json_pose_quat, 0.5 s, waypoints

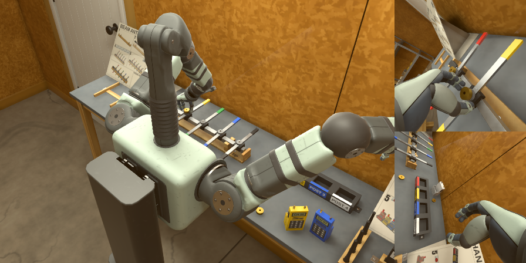R 526 -401 314, 1 0 -100, 76 65 0, 35, tips 12 15 104, 20 63 105, 6 63 105, -9 34 55. L 496 381 92, 0 0 -100, -4 -100 0, 36, tips 12 -15 104, 20 -64 105, 5 -64 105, -8 -34 55. Base. Camera -374 -527 1031, 55 53 -65, 69 -73 -2
{"right": {"position": [0.526, -0.401, 0.314], "rotation": [0.004, 0.420, 0.908, 0.000], "gripper": 0.035, "thumb": [0.012, 0.015, 0.104], "index": [0.020, 0.063, 0.105], "middle": [0.006, 0.063, 0.105], "ring": [-0.009, 0.034, 0.055]}, "left": {"position": [0.496, 0.381, 0.092], "rotation": [0.002, -1.000, 0.020, 0.000], "gripper": 0.036, "thumb": [0.012, -0.015, 0.104], "index": [0.020, -0.064, 0.105], "middle": [0.005, -0.064, 0.105], "ring": [-0.008, -0.034, 0.055]}, "base": [0.000, 0.000, 0.000]}

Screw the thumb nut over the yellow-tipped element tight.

{"right": {"rotation": [0.005, 0.420, 0.908, -0.001], "index": [0.020, 0.064, 0.105], "ring": [-0.009, 0.034, 0.056]}, "left": {"position": [0.497, 0.379, 0.091], "rotation": [0.002, -0.863, -0.504, 0.001], "gripper": 0.029, "thumb": [0.013, -0.020, 0.104], "index": [0.020, -0.059, 0.105], "middle": [0.005, -0.059, 0.105]}}
